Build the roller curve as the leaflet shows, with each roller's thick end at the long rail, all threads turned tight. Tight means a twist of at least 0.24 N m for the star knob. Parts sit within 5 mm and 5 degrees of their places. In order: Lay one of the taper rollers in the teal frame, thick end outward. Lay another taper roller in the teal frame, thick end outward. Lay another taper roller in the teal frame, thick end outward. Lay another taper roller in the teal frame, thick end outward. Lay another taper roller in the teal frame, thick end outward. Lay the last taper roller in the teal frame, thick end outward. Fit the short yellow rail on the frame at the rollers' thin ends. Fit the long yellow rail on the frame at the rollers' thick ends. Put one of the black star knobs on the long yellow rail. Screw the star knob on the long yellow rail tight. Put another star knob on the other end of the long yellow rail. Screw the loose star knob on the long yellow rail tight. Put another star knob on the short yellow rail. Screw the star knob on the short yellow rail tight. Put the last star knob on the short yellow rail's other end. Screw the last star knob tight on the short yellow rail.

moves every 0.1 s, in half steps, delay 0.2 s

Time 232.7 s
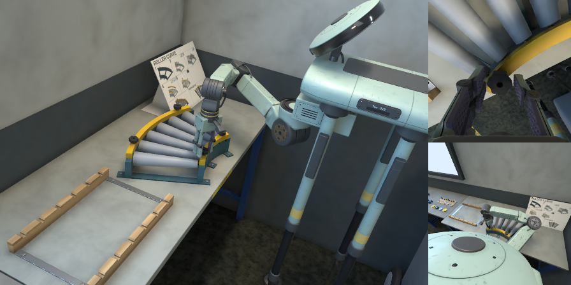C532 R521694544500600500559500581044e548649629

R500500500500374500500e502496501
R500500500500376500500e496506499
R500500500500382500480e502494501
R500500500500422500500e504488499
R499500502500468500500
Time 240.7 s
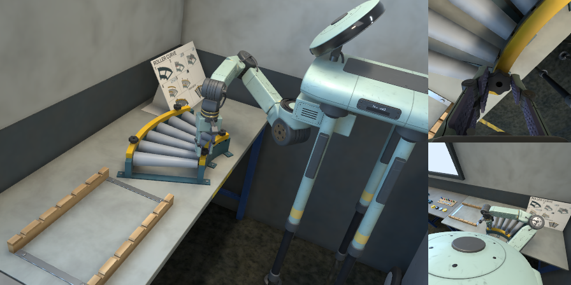C532 R521694544500600500600500495033e553638628

R498502501500628500500e501496498
R498502501500626500500e498502499
R498502501500628500500e498502499
R499502502500630500500e500502500
R499502502500628500500e498508501
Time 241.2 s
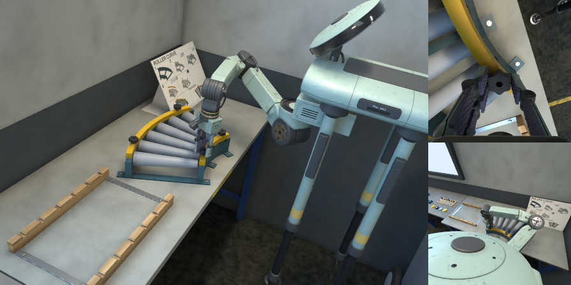C532 R521694544500600500539500408033e553638628

R499502502500628500500e498506501
R499502502500628500500e500500500
R499502502500628500500e500500500
R499502502500628500500e502498501
R499502502500626500500e501500502
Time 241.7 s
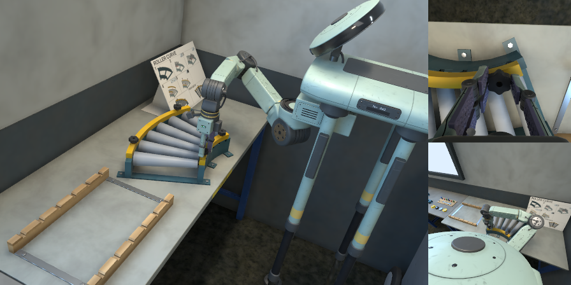C532 R521694544500600500442500419033e553638628

R499502502500628500500e513480499
R499502502500620500510
R499502502500576500500
R500500500500534500500
hold
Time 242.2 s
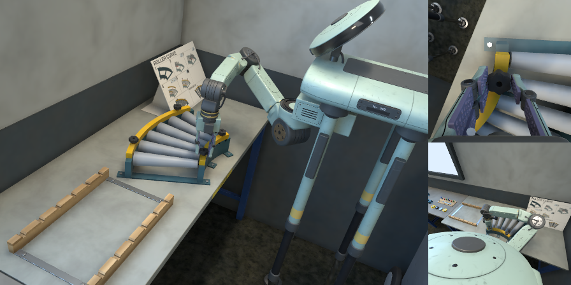C532 R521695544500600501400500504040e556632627

hold
hold
R500500500500452500500e485530508
R500500500500406500500
R500500500498380499500
R500500500500380500500e469564508
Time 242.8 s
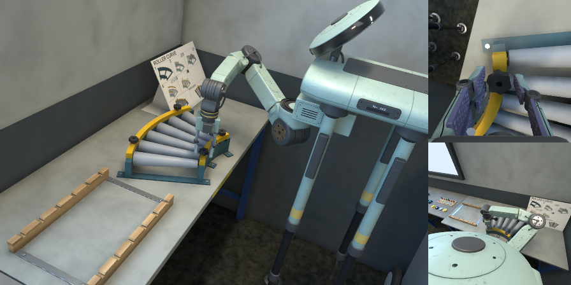C532 R521694544500600500403500476044e554637628

R500500500500380500500
R500502500500378500500e481540501
R500502500500380500500e490522499
R500500500499380502500e497506497
R500498500500382500500e496506499
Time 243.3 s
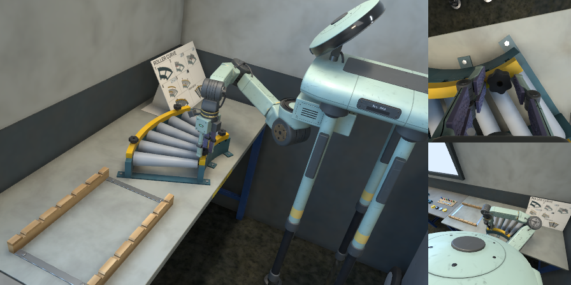C532 R521695544500600500463500407044e548649629

R500500500500380500500e502496501
R500500500500378500500e498504499
R500500500499382502500e504496501
R500500500500380500500e502498501
R500500500500380500500e502496501
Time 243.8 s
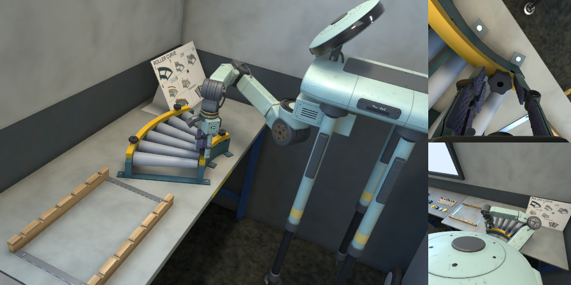C532 R521695544500600500562500422044e548649629

R500500500500380500500e500500500
R500500500500382500500e498502499
R500500500500380500500e502496501
R500500500500380500500e500500500
R500500500500380500500e500500500
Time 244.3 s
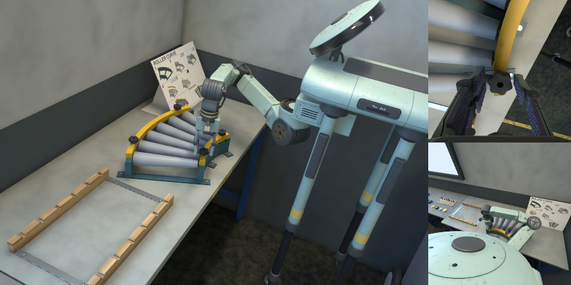C532 R521695544500600500599500515044e548649629

R500500500500380500500e500498500
R500500500500382500500e498502499
R500500500500382500500e502496501
R500500500500380500500e496508499
R500500500500382500500e500500500
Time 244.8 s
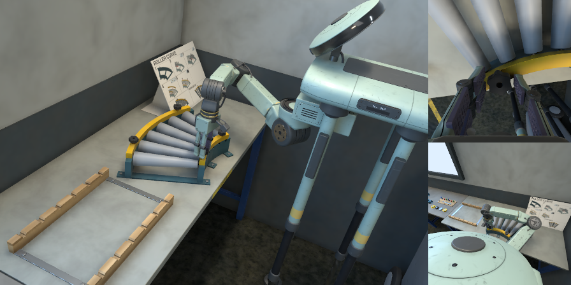C532 R521694544500600500536500593044e548649629

R500500500500380500500e496506499
R500500500500388500480e504492501
R500500500500426500500
hold
hold
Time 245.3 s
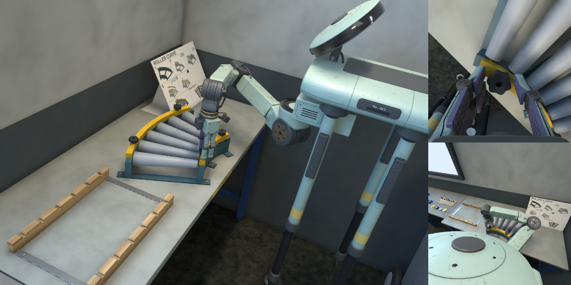C532 R521695544500600500440500580041e548649629

hold
hold
R500500500500508500500
R500500500500550500500
R500500500500596500500e525450501
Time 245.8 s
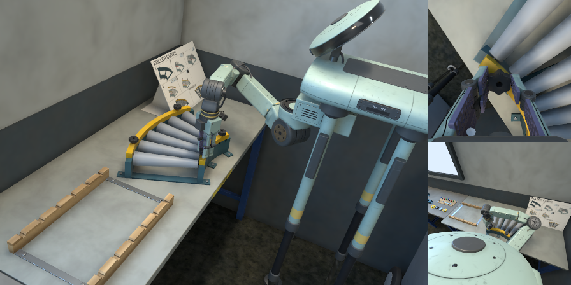C532 R521695544500600500436500577033e548649629

R500500500500622500500
R500500500500628500500e521458498
R498500499500628500500e508486500
R498500499500628500500e502494499
R498500499500626500500e500498500
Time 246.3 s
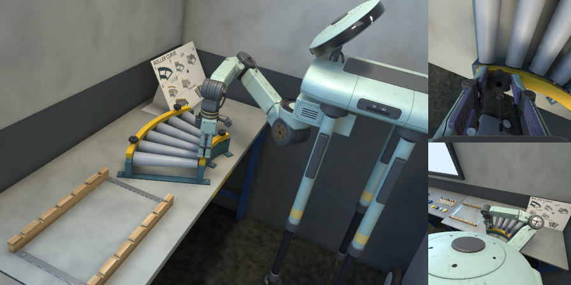C532 R521695544500600500520500598033e553639628

R498500499500626500500e502498501
R498500501500626500500e501498498
R498500501500628500500e498506501
R498500501500626500500e496508501
R498500501500628500500e500500500
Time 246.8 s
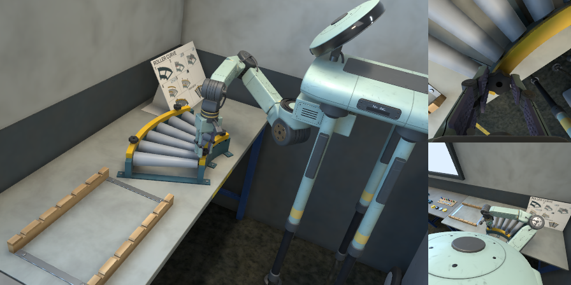C532 R521695544500600500599500515033e553639628

R498500501500626500500e501498498
R498500501500628500500e501498498
R498500501500630500500e500500500
R499500502500630500500e498506501
R499500502500630500500e502496499
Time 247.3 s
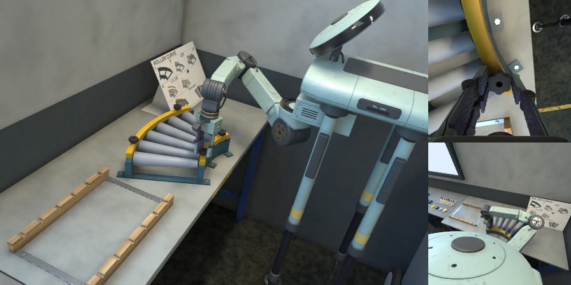C532 R521695544500600500566500425033e553638628

R499500502500628500500e502496499
R499500502500628500500e499504502
R499500502500626500500e498504501
R499500502500626500500e500500500
R499500502500628500500e502498501
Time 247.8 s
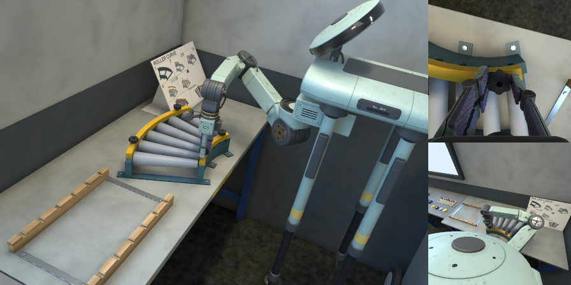C532 R521695544500600500450500413033e553638628

R499500502500630500500e506490500
R499500502500620500510
R500500500500578500500
R500500500500532500500
hold
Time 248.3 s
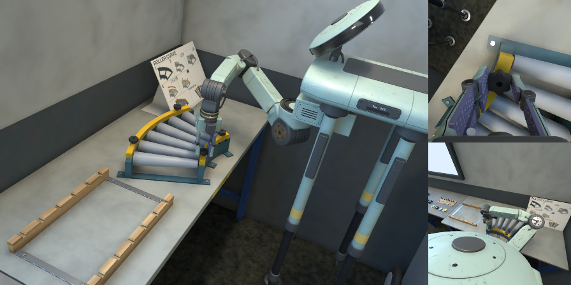C532 R521695544500600501400500495040e555633627

hold
hold
R500500500500452500500e485532508
R500500500500404500500
R500500500500378500500
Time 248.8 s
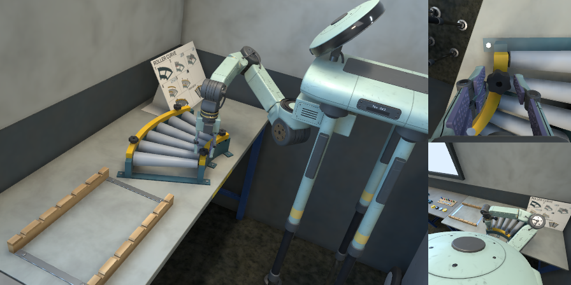C532 R521695544500600500403500476044e555635628

R500500500500378500500e469564506
R500500500500376500500
R500502500500376500500e487530501
R500502500500376500500e499502498
R502498501500376500500e501498498
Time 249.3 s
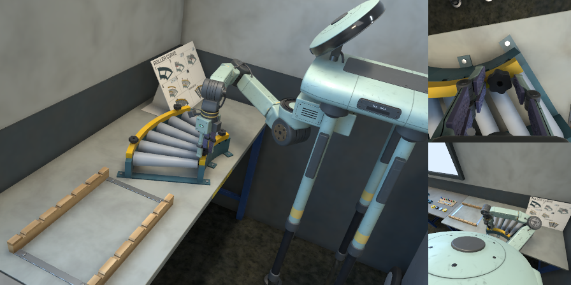C532 R521695544500600500475500403044e548649629

R500498500500376500500e502496501
R500500500500378500500e498504499
R500500500500378500500e500500500
R500500500500376500500e498504499
R500500500500378500500e500498500
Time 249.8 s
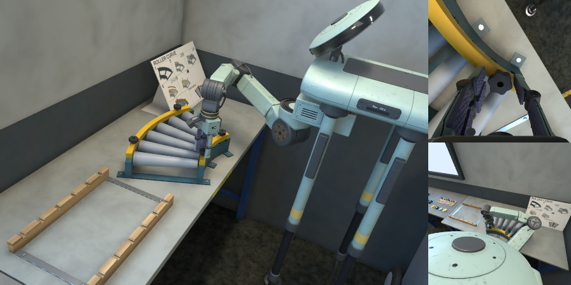C532 R521695544500600500567500425044e548649629

R500500500500376500500e502496501
R500500500500374500500e499504502
R500500500500374500500e500500500
R500500500500378500500e498504499
R500500500500376500500e502496501
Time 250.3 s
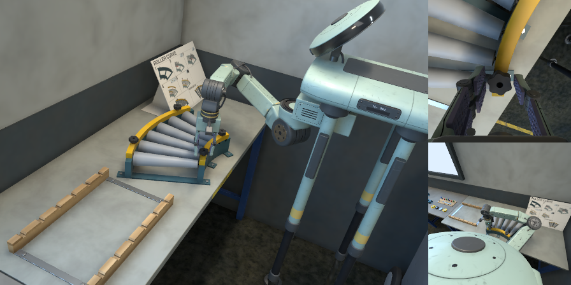C532 R521695544500600500594500534044e548649629

R500502500500374500500e500500500
R500500500500384500480e500498500
R500500500500424500500
R500500500500470500500
hold
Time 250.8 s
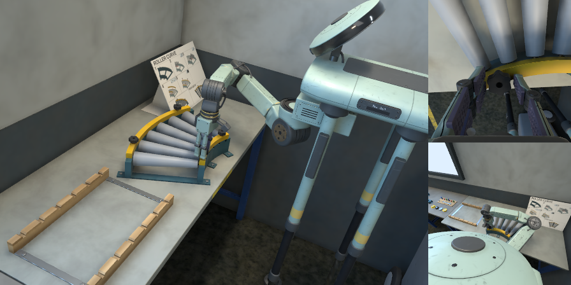C532 R521695544500600500534500594035e548649629

R500500500500500500500
hold
R500500500500508500500
R500500500500546500500
R500500500500588500500
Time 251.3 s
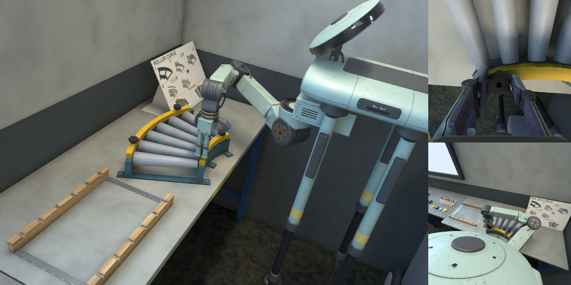C532 R521695544500600500538500592033e548649629

R500500500500612500500e530438498
R500500500500620500500e528442496
R500500500500620500500e515472498
R498500499500618500500e496506499
R498500499500618500500e498502499
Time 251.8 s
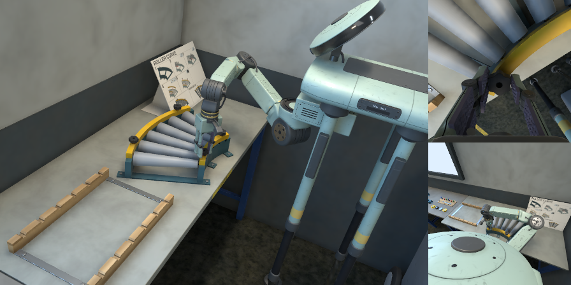C532 R521695544500600500598500519033e553638628

R498500499500618500500e498500499
R498500499500620500500e498502499
R498500499500618500500e500498500
R498500499500620500500e498502499
R498500501500618500500e502498501
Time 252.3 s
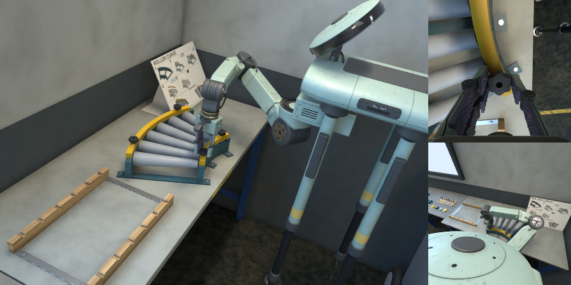C532 R521695544500600500573500432033e553639628

R498500501500618500500e500500500
R498500501500618500500e500502500
R498500501500618500500e502498501
R498500501500618500500e500502500
R498500501500620500500e502498501
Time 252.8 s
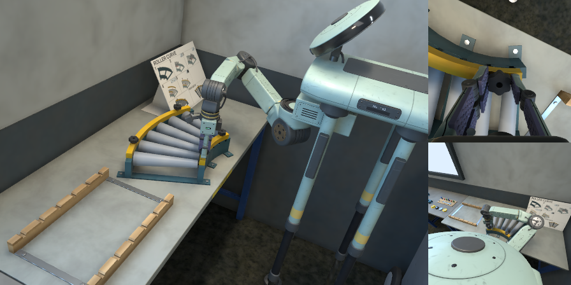C532 R521695544500600500469500405033e553639628

R498500501500616500500e499502502
R499500502500590500500
R499500502500560500500e506488500
R499500502500546500500e504496501
R499500502500542500500e493516502
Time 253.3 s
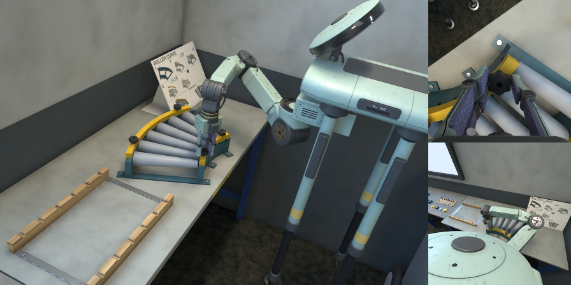C532 R521695544500600500411500455033e553637628

R499500502500542500500e495512503
R499500502500540500500
R499500502500526500500
hold
R500500500500504500500
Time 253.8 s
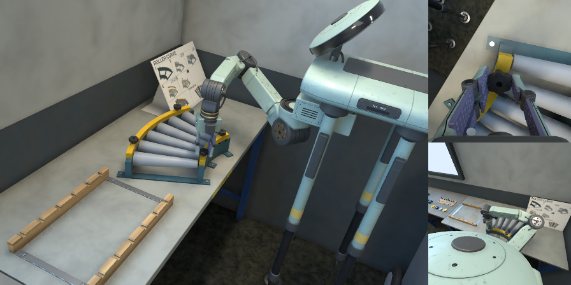C532 R521695544500600500402500481033e553637628

hold
R500500500500506500500
R500500500500516500500
R500500500500526500500
R500500500500522500500
hold
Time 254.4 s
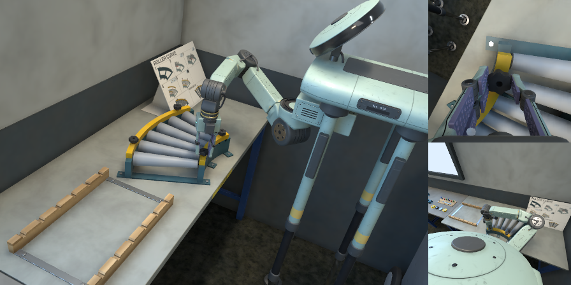C532 R521695544500600500401500489034e554636628

hold
R501500498500518500500
R501500498500528500500
R499500498500524500500
Re500500500
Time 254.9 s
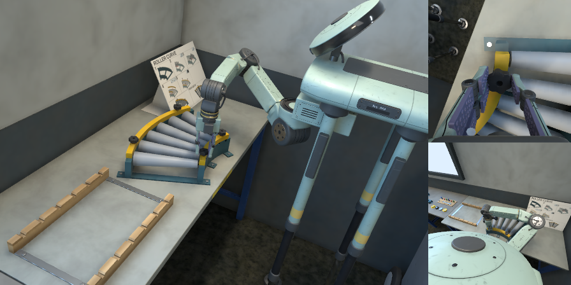C532 R521695544500600500400500502034e555634627

hold
hold
R498500499500504500510
hold
hold
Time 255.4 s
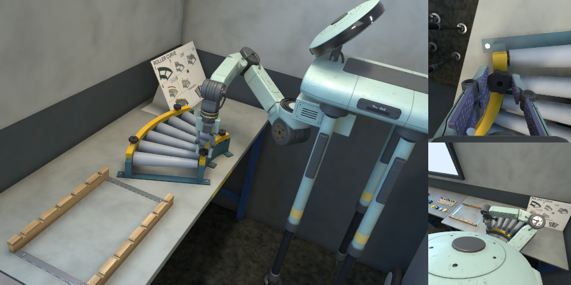C532 R521695544500600500400500506033e555634627

hold
hold
hold
R502486501
R502468501500500500536
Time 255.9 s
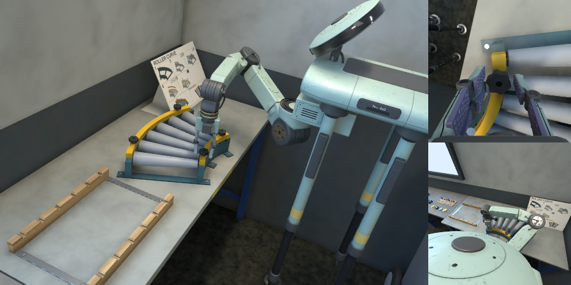C532 R521695544500600500400500507044e555634627

R500442500
R498420499
R500408500e511472491
R501412498e507476490
R500432500
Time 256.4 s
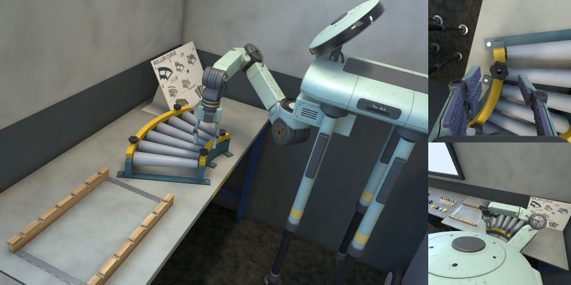C532 R521679544500600500400500507066e558628626

R500454500
R500478500500500500500
R500492500
hold
hold
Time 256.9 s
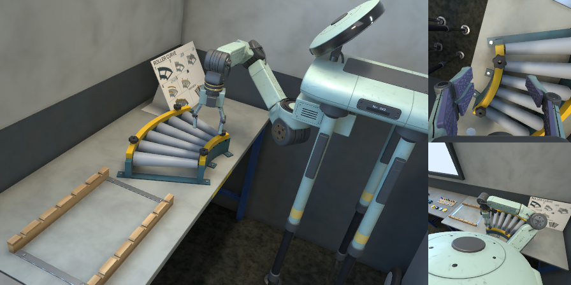C532 R521669544500600500400500507080e559625624

hold
hold
hold
hold
hold
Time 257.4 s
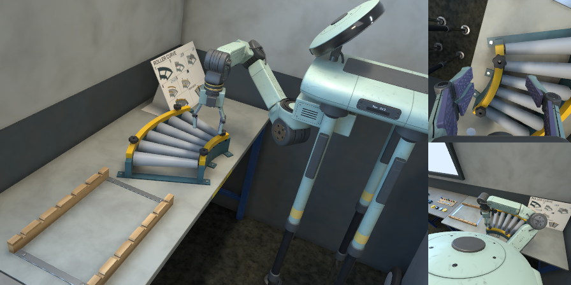C532 R521669544500600500400500507080e559625624

hold
hold
hold
hold
hold
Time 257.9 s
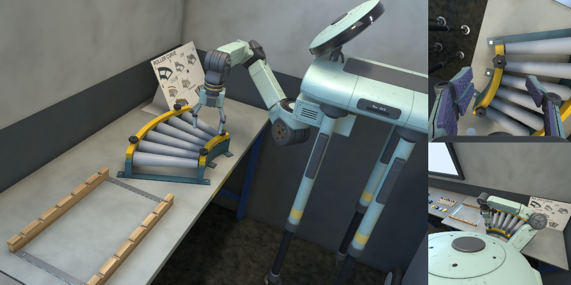C532 R521669544500600500400500507080e559625624

done
